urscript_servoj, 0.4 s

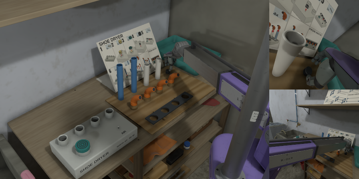R joints -29 82 314 -2 -41 5, 837 460 56, 4 5 -100, 90 44 6, 45, tips 15 16 122, 23 76 123, 7 76 122, -9 31 78, -18 32 70. Torso joints 706. Base. Camera -578 339 918, 78 19 -60, 23 -97 0
servoj([-0.5142, 1.4246, 0.314, -0.0268, -0.7164, 0.0821])
rq_move(133)
set_thumb([0.015, 0.016, 0.122])
set_index([0.023, 0.076, 0.123])
set_middle([0.007, 0.076, 0.122])
set_ring([-0.009, 0.031, 0.078])
set_little([-0.018, 0.032, 0.070])
set_torso([0.706])
set_base([0.000, 0.000, 0.0000])

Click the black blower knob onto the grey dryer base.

rq_move(142)
set_thumb([0.014, 0.021, 0.122])
set_index([0.023, 0.075, 0.123])
set_middle([0.006, 0.075, 0.122])
set_ring([-0.009, 0.032, 0.077])
set_little([-0.017, 0.033, 0.070])
set_base([0.000, 0.000, 0.0001])
